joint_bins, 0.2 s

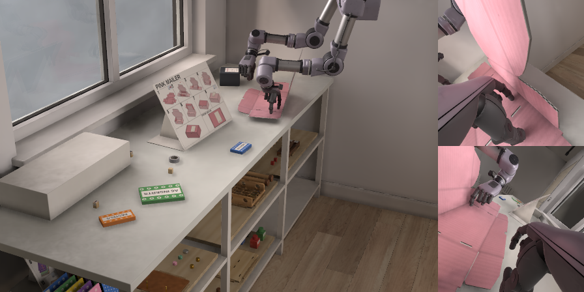R joints 16 5 79 53 -83 -73, 496 -157 845, 1 22 -97, 30 93 21, 21, tips 15 21 108, 23 70 110, 5 44 74, -11 40 65, -27 38 59. L joints 6 -8 87 27 -104 -106, 364 127 798, 0 1 -100, 37 93 1, 37, tips 16 -12 125, 24 -86 126, 5 -43 70, -11 -41 63, -27 -38 56. Torso joints 640. Base. Camera 412 2835 1793, 7 -91 -41, -100 -8 1

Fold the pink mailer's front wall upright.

142 109 106 111 137 134 52 128 128 128 128 128 128 128 128 128 128 128 128 128 128 128 128 128 128 128 128 128 143 128 129 127 128 127 128 128 128 129 128 128 128 128 128 129 128 128 128 128
